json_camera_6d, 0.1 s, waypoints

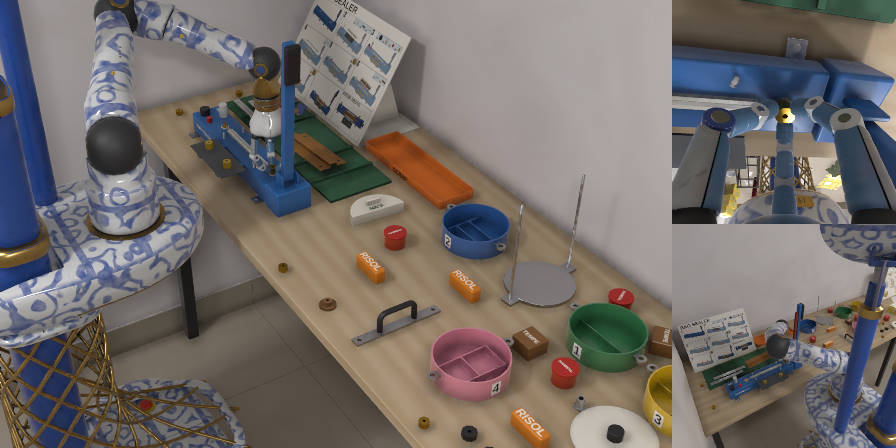R -147 -135 2220, 4 84 53, 14 53 -84, 14, tips 0 -15 146, 14 8 147, -12 8 147. Base. Camera 1245, 0 -82 -58
{"arm": {"position": [-0.147, -0.135, 2.220], "rotation": [0.990, -0.104, 0.096, 0.137, 0.526, -0.840], "gripper": 0.014, "thumb": [0.000, -0.015, 0.146], "index": [0.014, 0.008, 0.147], "middle": [-0.012, 0.008, 0.147]}, "base": [0.000, 0.000, 0.000]}

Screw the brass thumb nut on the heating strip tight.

{"arm": {"position": [-0.147, -0.135, 2.220], "rotation": [0.857, 0.247, -0.452, -0.514, 0.478, -0.712], "gripper": 0.000, "thumb": [0.000, -0.006, 0.142], "index": [0.001, 0.000, 0.140], "middle": [-0.001, 0.001, 0.141]}, "base": [0.000, 0.001, 0.000]}
